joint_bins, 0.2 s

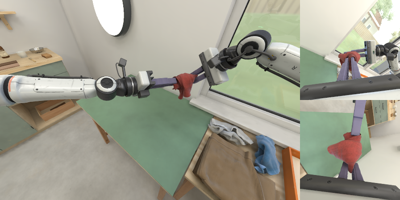R joints 87 52 -74 98 -95 65 -67, 603 -175 351, 50 40 -77, 74 25 62, 12. L joints 96 35 -106 106 155 7 169, 546 -91 387, 44 -88 -17, -50 -40 77, 10. Torso joints 393. Base. Head 0 41. Camera 154 0 629, 75 0 -66, 0 -100 0

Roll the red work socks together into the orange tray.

127 129 128 125 129 128 124 20 128 128 128 128 128 128 128 20 128 128 128 128 128 128
